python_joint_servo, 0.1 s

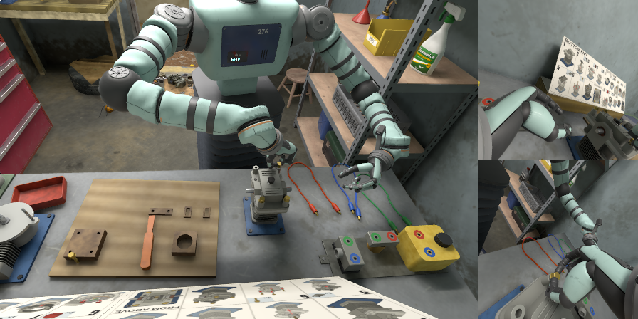R joints 82 48 -75 99 121 -59 -19, 456 -18 159, 2 2 -100, -7 100 2, 3, tips 16 27 90, 17 47 92, 5 37 53. L joints 33 43 -24 85 131 -50 23, 541 135 157, -20 -95 -26, -98 21 0, 12, tips 13 -22 104, 13 -56 105, 5 -37 62. Torso joints 260. Base. Camera 871 -292 678, -65 24 -72, 29 96 6
right.servo_j([1.426, 0.838, -1.301, 1.728, 2.109, -1.021, -0.334])
right.gripper.move(0.003)
right.move_thumb(0.016, 0.027, 0.090)
right.move_index(0.017, 0.047, 0.092)
right.move_middle(0.005, 0.037, 0.053)
left.servo_j([0.584, 0.754, -0.427, 1.481, 2.279, -0.878, 0.410])
left.gripper.move(0.012)
left.move_thumb(0.013, -0.022, 0.104)
left.move_index(0.013, -0.056, 0.105)
left.move_middle(0.005, -0.037, 0.062)
torso.move(0.260)
base.move(0.000, 0.000, 0.000)

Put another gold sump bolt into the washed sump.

right.servo_j([1.442, 0.854, -1.324, 1.760, 2.048, -0.977, -0.237])
right.gripper.move(0.000)
right.move_thumb(0.017, 0.034, 0.087)
right.move_index(0.017, 0.040, 0.087)
right.move_middle(0.005, 0.038, 0.053)
left.move_index(0.012, -0.056, 0.105)
left.move_middle(0.005, -0.037, 0.063)
